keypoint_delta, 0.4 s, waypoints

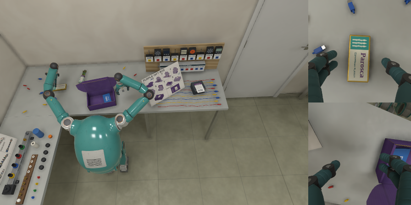R -346 1477 1108, 0 99 10, -92 4 -39, 79, tips 0 -49 145, 12 47 147, -12 47 147. L -1085 1541 1294, -37 93 -6, -15 0 99, 89, tips 0 54 146, 12 -53 147, -12 -53 147. Base. Camera 1646, -3 83 55, 100 4 0

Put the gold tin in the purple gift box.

R500500500504500501495500498t500500500i500500500m500501500 L501588499499500505500500496t500500500i500500500m500500500 B500500500
